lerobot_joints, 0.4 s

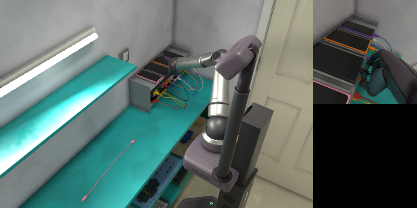R joints 60 56 45 80 86 -42 -59, 620 -396 989, 42 2 -91, 8 -100 2, 1, tips 18 35 107, 18 58 108, 6 45 62, -10 43 56, -22 42 51. Torso joints 726. Base. Camera -342 1022 2165, 46 -61 -64, -79 -61 1
{"j1.pos": 59.5, "j2.pos": 55.6, "j3.pos": 44.7, "j4.pos": 80.3, "j5.pos": 85.8, "j6.pos": -41.9, "j7.pos": -59.1, "grip.pos": 1, "thumb_x.pos": 17.7, "thumb_y.pos": 35.2, "thumb_z.pos": 106.6, "index_x.pos": 18.3, "index_y.pos": 58.0, "index_z.pos": 107.9, "middle_x.pos": 6.3, "middle_y.pos": 45.0, "middle_z.pos": 62.5, "ring_x.pos": -10.3, "ring_y.pos": 42.6, "ring_z.pos": 56.2, "little_x.pos": -21.9, "little_y.pos": 41.6, "little_z.pos": 51.1, "t1.pos": 725.7, "forward.pos": 0.0, "left.pos": 0.0, "turn_left.pos": 0.0}

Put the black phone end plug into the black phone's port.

{"j1.pos": 60.1, "j2.pos": 55.4, "j3.pos": 44.4, "j4.pos": 81.2, "j5.pos": 83.8, "j6.pos": -39.6, "j7.pos": -59.6, "grip.pos": 3, "thumb_x.pos": 17.8, "thumb_y.pos": 33.1, "thumb_z.pos": 106.7, "index_x.pos": 18.4, "index_y.pos": 59.8, "index_z.pos": 108.0, "middle_x.pos": 6.3, "middle_y.pos": 45.0, "middle_z.pos": 62.4, "ring_x.pos": -10.6, "ring_y.pos": 42.1, "ring_z.pos": 56.0, "little_x.pos": -21.5, "little_y.pos": 41.6, "little_z.pos": 50.9, "t1.pos": 725.7, "forward.pos": 0.0, "left.pos": 0.0, "turn_left.pos": 0.0}
